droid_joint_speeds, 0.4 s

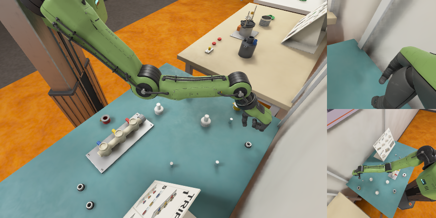R joints 37 11 60 -61 15, 679 -283 69, 0 0 -100, 95 -32 0, 16, tips 15 25 124, 15 68 125, 6 43 74, -10 40 66. Torso joints 814. Base. Camera 365 -660 641, -3 63 -77, 100 1 -4

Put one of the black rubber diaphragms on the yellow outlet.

[0.02, 0.13, -0.17, 0.11, 0.17, 0.84, 0.000, 0.000, 0.000, 0.000, 0.000, 0.000, 0.000, 0.000, 0.000, 0.000, 0.000, 0.000, 0.000, 0.000, 0.000, 0.000]
